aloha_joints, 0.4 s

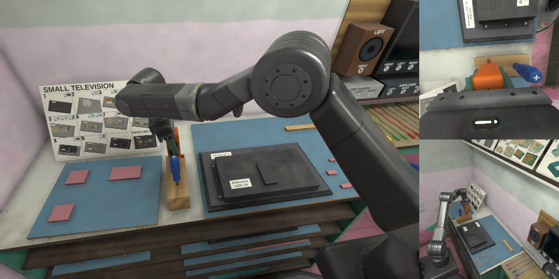R joints -56 61 42 -7 87 146, 507 490 165, 0 -21 -98, -100 -2 0, 42. Torso joints 474. Base. Camera -12 459 637, 74 -12 -66, -16 -99 0
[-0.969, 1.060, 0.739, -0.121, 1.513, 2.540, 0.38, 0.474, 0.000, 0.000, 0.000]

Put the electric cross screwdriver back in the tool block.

[-0.969, 1.063, 0.742, -0.121, 1.508, 2.541, 0.65, 0.474, 0.000, 0.000, 0.000]
